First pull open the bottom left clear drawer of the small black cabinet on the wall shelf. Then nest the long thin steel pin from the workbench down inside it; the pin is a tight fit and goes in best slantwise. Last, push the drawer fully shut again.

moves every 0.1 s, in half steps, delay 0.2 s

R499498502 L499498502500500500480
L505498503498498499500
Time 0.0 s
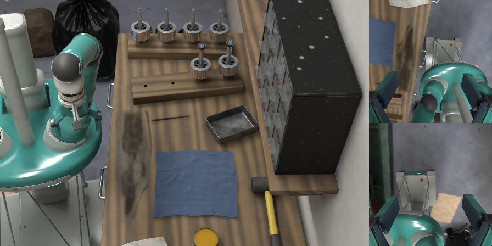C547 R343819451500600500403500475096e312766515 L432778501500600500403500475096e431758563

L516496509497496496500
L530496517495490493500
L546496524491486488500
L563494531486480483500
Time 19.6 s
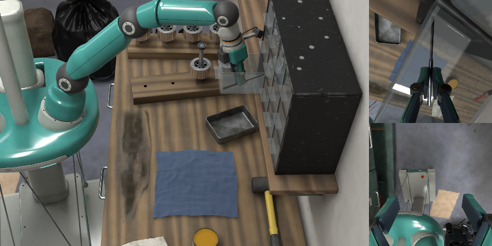C547 R343791451500600500403500475096e312738515 L546778559525597493551481416014e466745581

L499496502
L501492503502502497500
L503486504504504493500
L503480504508508491500
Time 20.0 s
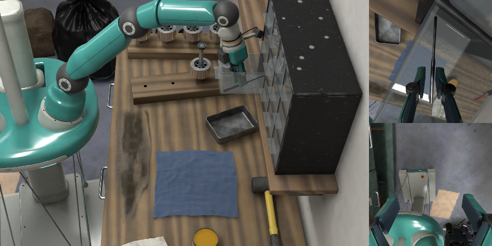C547 R343791451500600500403500475096e312738515 L546778559525597493550481415016e465745581

L504474505510510487500
L506468506511512485500
L505466507512514484500
L505468507512514482500
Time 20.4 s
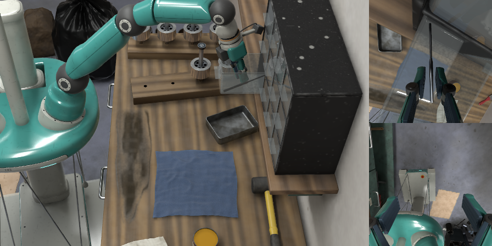C547 R343791451500600500403500475096e312738515 L547773559534594497542483411016e463742581

L502466505511514481500
L494466503511514481500
L485464503512514482500
L473462499513514480500
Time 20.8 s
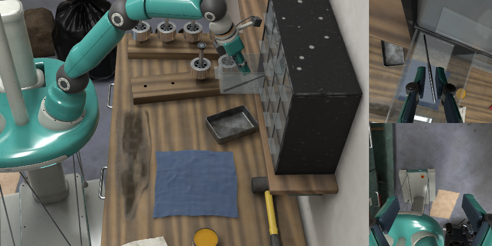C547 R343791451500600500403500475096e312738515 L547766560546589501530486406016e456737584

L465462497513516480500
L461462496514516478500
L458462497514516478500
L449470497512514482500
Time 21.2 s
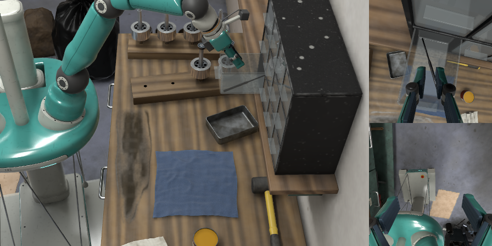C547 R343791451500600500403500475096e312739515 L539758560561579504516493401016e444731590

L437480497511512485500
L433494497508510491500
L437508497504506493500
L462530499502504497500
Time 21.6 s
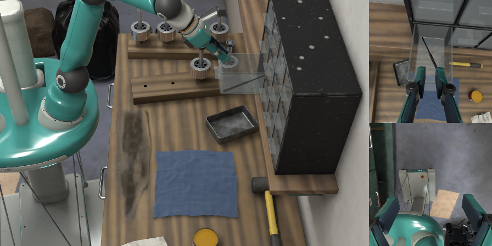C547 R343791451500600500403500475096e312739515 L527755559569572504507499400016e432728600

L484546500
L500542500
L503530499500500500500
L502514501
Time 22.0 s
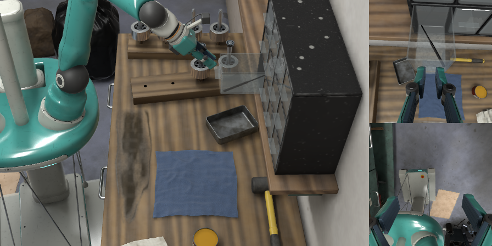C547 R343791451500600500403500475096e312739515 L522763558570571504505500400016e428727605

hold
L499496502
hold
L502498501
L511498501
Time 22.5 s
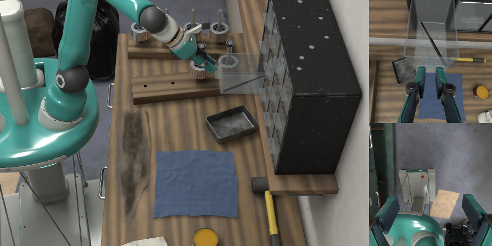C547 R343791451500600500403500475096e312738515 L523765558571571504505500400016e428727604

L520498502
L530498503
L539498504
L553498504
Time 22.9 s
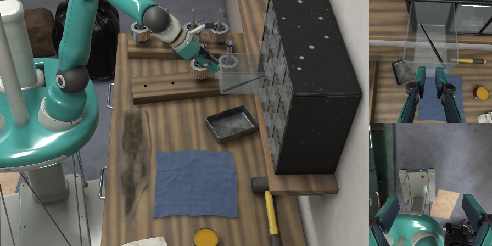C547 R343791451500600500403500475096e312738515 L526765559571571504505500400016e430727602

L564498504
L573498504
L573498504
L571498505
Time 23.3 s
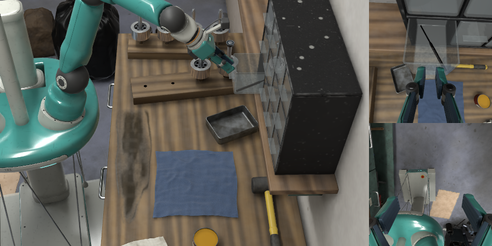C547 R343791451500600500403500475096e312738515 L540765559570571504505500400016e438728595

L566496505
L551496503
L535498503
L521498503
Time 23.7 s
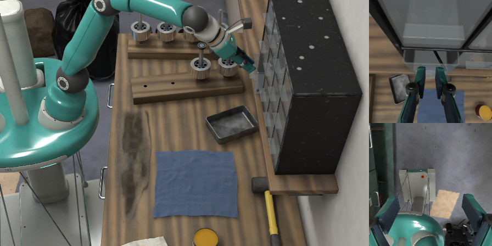C547 R343791451500600500403500475096e312738515 L554765560570571504505500400016e448733588

L515496502
L508496502
hold
hold
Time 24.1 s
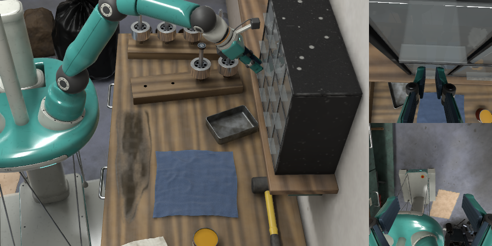C547 R343791451500600500403500475096e312738515 L557765560570571504505500400016e451734587

L495498502
L483498502501500498540
L462496499500500500540
L442492497500500500540
L426490497500500500540
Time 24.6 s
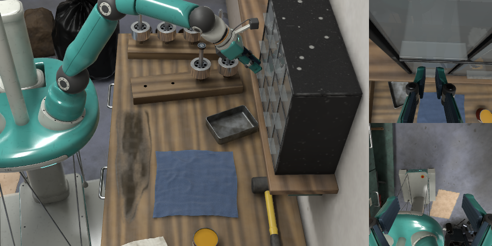C547 R344791451500600500403500475096e312738515 L554765560571571504505500400016e447732589

L420490496500500500540
L426488497500500500540
L436490499499500502540
L454494500499500502532
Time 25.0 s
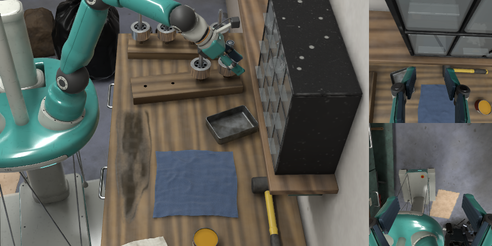C547 R343791451500600500403500475096e312739515 L537763559571570504505500400064e436728596

L470496500
hold
hold
L500498500
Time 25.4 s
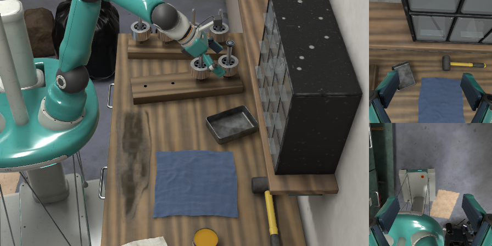C547 R343791451500600500403500475096e312739515 L530762559571570504505500400096e432727600

hold
hold
hold
hold
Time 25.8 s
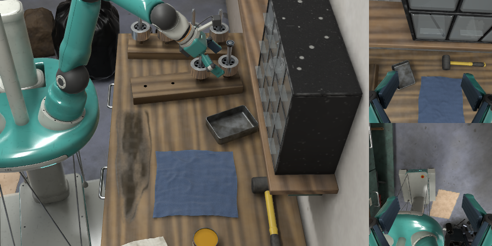C547 R343791451500600500403500475096e312738515 L530762559571571504505500400096e432727600

hold
hold
hold
hold
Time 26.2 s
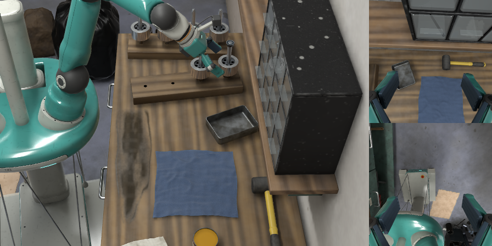C547 R343791451500600500403500475096e312738515 L530762559571571504505500400096e432727600

hold
hold
hold
hold
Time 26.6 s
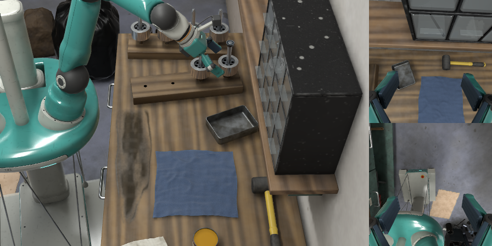C547 R343791451500600500403500475096e312738515 L530762559571571504505500400096e432727600

done
